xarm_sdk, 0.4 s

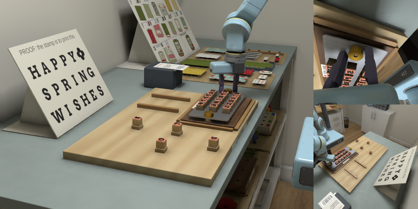R 413 -179 881, -1 0 -100, -85 -53 0, 35. Camera 135 1246 1287, 34 -89 -31, -93 -36 2
arm.set_servo_cartesian([412.8, -179.2, 880.8, 179.7, 0.5, -58.1])
arm.set_gripper_position(408)

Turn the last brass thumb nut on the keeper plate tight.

arm.set_servo_cartesian([413.5, -178.4, 881.1, 179.7, 0.4, -57.4])
arm.set_gripper_position(361)
